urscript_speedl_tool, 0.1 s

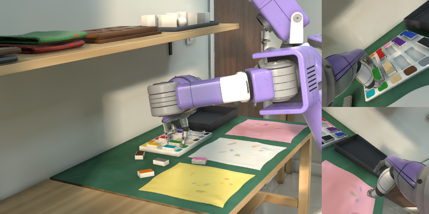R 342 457 1952, 0 100 0, -85 0 52, 61, tips 15 9 125, 24 85 125, 6 85 125, -10 40 66. L 35 511 1631, 0 100 0, 85 0 -53, 26, tips 15 -18 124, 15 -74 125, 6 -45 64, -10 -42 56. Base. Camera 544, -1 23 97, 100 3 0

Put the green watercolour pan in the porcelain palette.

speedl(in_tool([0.000, 0.000, 0.000, 0.00, 0.00, 0.00]), a=5) # right
rq_move(92) # right
set_thumb([0.000, 0.000, 0.000]) # right
set_index([0.000, 0.000, 0.000]) # right
set_middle([0.000, 0.000, 0.000]) # right
set_ring([0.000, 0.000, 0.000]) # right
speedl(in_tool([-0.001, -0.001, 0.014, 0.00, 0.00, 0.00]), a=5) # left
rq_move(226) # left
set_thumb([0.000, 0.000, 0.000]) # left
set_index([0.000, 0.000, 0.000]) # left
set_middle([0.000, 0.000, 0.000]) # left
set_ring([0.000, 0.000, 0.000]) # left
set_base([0.000, 0.000, 0.00])
